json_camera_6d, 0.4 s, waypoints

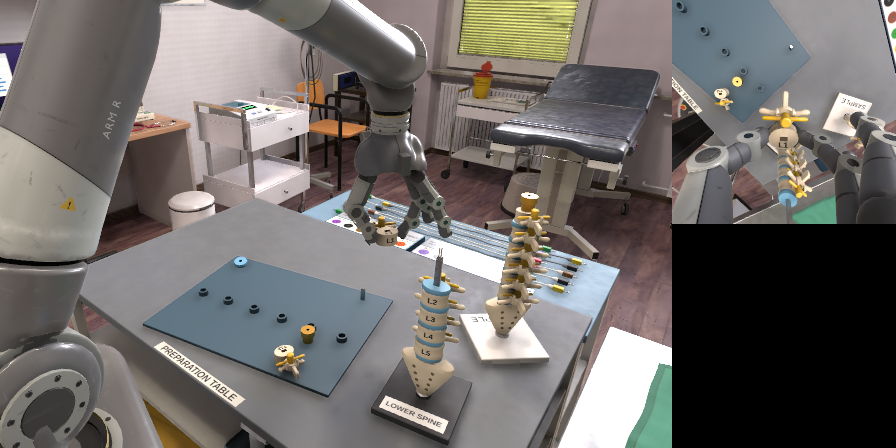R 89 9 826, 3 90 44, 95 -16 26, 34, tips 0 -31 176, 30 95 176, 0 27 178, -30 95 176. Base. Camera 1405, 1 -90 -43
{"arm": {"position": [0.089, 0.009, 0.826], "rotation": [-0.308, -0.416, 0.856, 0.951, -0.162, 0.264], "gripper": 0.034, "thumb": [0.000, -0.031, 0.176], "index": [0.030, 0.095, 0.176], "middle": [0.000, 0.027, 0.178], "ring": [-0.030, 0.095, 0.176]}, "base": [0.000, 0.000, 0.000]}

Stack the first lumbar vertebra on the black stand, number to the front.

{"arm": {"position": [0.119, -0.010, 0.746], "rotation": [0.189, -0.420, 0.888, 0.982, 0.056, -0.182], "gripper": 0.020, "thumb": [0.000, -0.019, 0.173], "index": [0.030, 0.094, 0.176], "middle": [0.000, 0.010, 0.172], "ring": [-0.030, 0.095, 0.176]}, "base": [0.000, 0.000, 0.000]}
